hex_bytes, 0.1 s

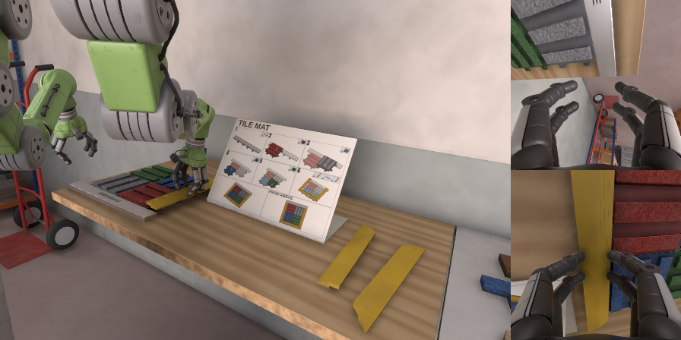R -196 403 1008, -15 98 9, -81 -18 55, 31, tips 18 -23 146, 18 24 147, -18 25 147, -18 -25 147. L -572 321 1050, -7 92 39, -72 22 -66, 54, tips 18 35 146, 18 -35 146, -18 -35 146, -18 35 146. Base. Camera 1227, 2 31 95, 100 -6 0

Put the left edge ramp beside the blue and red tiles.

8027F18297FB7E17F7DEC800800800800800800800800800800800800800800800800800800919800800800800800800800800800800800800800800800
